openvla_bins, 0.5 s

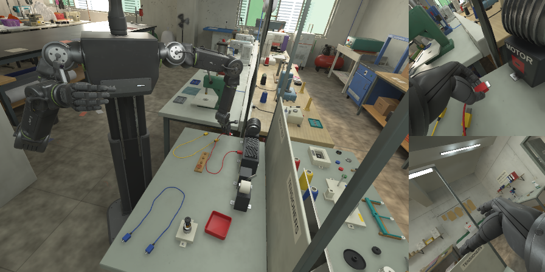R -234 -112 512, 97 -7 22, 23 24 -94, 81, tips 13 -10 103, 18 89 104, 3 90 105, -11 90 102, -24 88 86. L 162 -19 1400, 14 85 51, -18 53 -83, 14, tips 12 -26 104, 17 -53 105, 3 -53 105, -10 -47 102, -23 -49 92. Base. Camera 798, 8 -83 -54

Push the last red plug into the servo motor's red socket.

128 128 128 128 128 128 255 128 128 128 128 128 128 128 128 128 128 128 128 128 128 128 133 129 132 128 129 132 2 128 128 128 128 128 128 128 128 128 128 128 128 128 128 128 128 128 128
